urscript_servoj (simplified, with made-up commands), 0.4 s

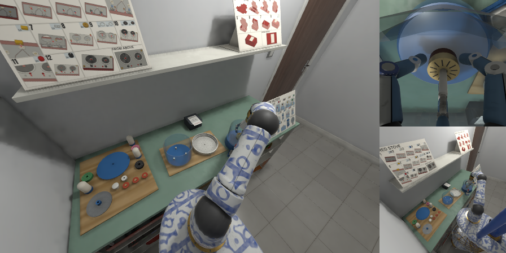R joints 70 52 14 69 -6 56 -119, 360 -520 949, 13 -1 -99, 49 87 6, 62, tips 0 -39 146, 34 19 146, -34 20 147. Torso joints 594. Base. Camera 12 109 1623, 63 -36 -69, -50 -87 0
servoj([1.2238, 0.9151, 0.2368, 1.2074, -0.0969, 0.9687, -2.0812])
rq_move(143)
set_thumb([0.000, -0.039, 0.146])
set_index([0.034, 0.019, 0.146])
set_middle([-0.034, 0.020, 0.147])
set_torso([0.594])
set_base([0.000, 0.000, 0.0000])

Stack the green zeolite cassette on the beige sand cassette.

servoj([1.2194, 0.7944, 0.2506, 1.2017, -0.0823, 1.0922, -2.0622])
rq_move(142)
set_index([0.035, 0.020, 0.146])
set_middle([-0.035, 0.020, 0.147])
